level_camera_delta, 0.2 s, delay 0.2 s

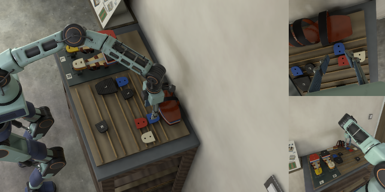R 101 1527 895, -1 100 0, 39 0 -92, 62. Base. Camera 1612, 4 84 54, 100 -5 0

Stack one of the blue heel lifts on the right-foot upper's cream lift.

R509513488500508499500
